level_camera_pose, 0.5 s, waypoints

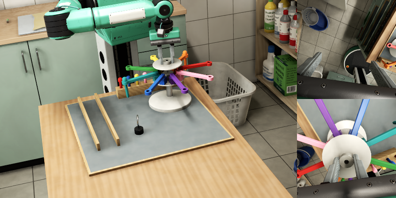R 3 743 1735, 1 100 0, -100 1 -4, 31. L 372 556 1897, 0 100 0, -90 0 -44, 110. Base. Camera 1794, -4 46 89, 100 9 0
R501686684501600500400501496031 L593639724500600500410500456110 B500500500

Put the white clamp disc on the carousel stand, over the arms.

R501689684501600500400501496000
